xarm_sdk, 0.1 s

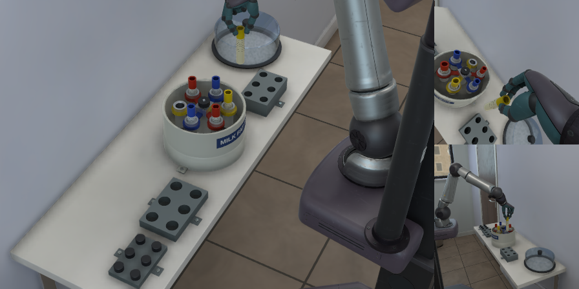R 533 -172 287, -1 0 -100, 85 53 0, 12, tips 15 32 124, 24 59 125, 6 60 125, -10 43 56, -22 41 51. Base. Camera -320 1060 1365, 43 -56 -71, -80 -60 0
arm.set_servo_cartesian([532.9, -171.6, 286.7, -179.8, -0.3, 121.8])
arm.set_gripper_position(107)
arm.move_thumb(15.1, 32.4, 124.0)
arm.move_index(23.8, 59.3, 125.4)
arm.move_middle(5.7, 59.7, 124.9)
arm.move_ring(-10.0, 43.1, 56.0)
arm.move_little(-21.5, 41.3, 51.1)
base.move(0.0, 0.0, 0.0)

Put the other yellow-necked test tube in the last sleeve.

arm.set_servo_cartesian([551.5, -104.4, 307.1, -180.2, -0.3, 125.3])
arm.set_gripper_position(1)
arm.move_thumb(17.0, 47.8, 119.1)
arm.move_index(22.0, 50.2, 122.3)
arm.move_middle(6.3, 52.9, 122.0)
arm.move_ring(-10.2, 43.4, 55.7)
arm.move_little(-20.7, 40.5, 52.0)
base.move(0.0, 0.2, 0.0)
